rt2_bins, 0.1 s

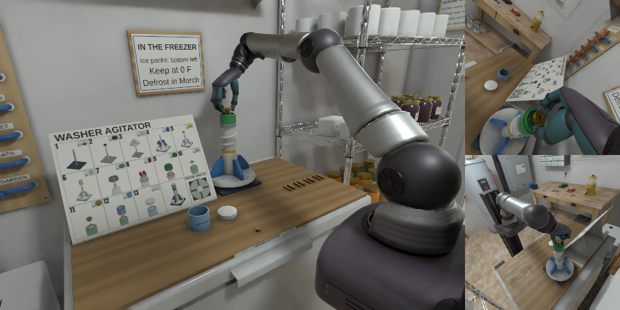R 655 -102 295, 0 1 -100, 18 98 0, 26, tips 15 25 125, 24 67 126, 6 66 126, -10 41 66, -22 39 60. Base. Camera -32 487 432, 71 -63 -33, -67 -74 -4

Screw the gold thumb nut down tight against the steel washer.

0 128 128 128 128 129 122 234 128 128 128 128 128 128 128 127 128 128 128 128 128 128 128 128 128 128
